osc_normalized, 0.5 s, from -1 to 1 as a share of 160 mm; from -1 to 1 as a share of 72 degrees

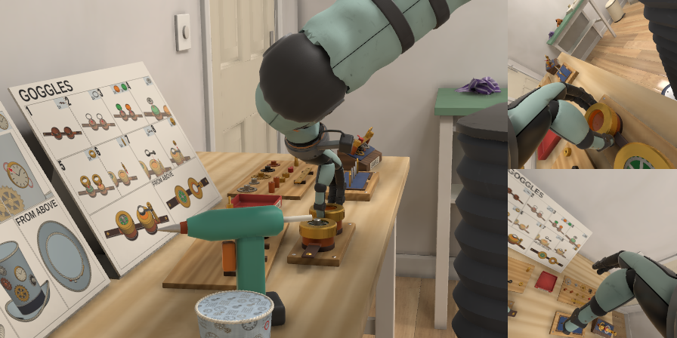R 404 2 407, 0 0 -100, 100 0 0, 81, tips 13 -10 103, 18 89 104, 3 90 105. L 360 100 51, 0 1 -100, -17 99 1, 49, tips 14 -8 105, 20 -70 105, 5 -70 105. Camera -214 1082 374, 57 -79 -22, -81 -58 -3

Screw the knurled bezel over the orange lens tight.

[-0.001, 0.002, 0.000, 0.000, 0.000, 0.000, -1.00, 0.000, 0.000, 0.000, 0.000, 0.000, 0.000, 0.000, 0.000, 0.000, 0.002, 0.002, -0.004, -0.001, 0.001, -0.819, 0.16, -0.003, 0.000, 0.001, 0.004, 0.016, 0.000, 0.000, 0.013, 0.004]
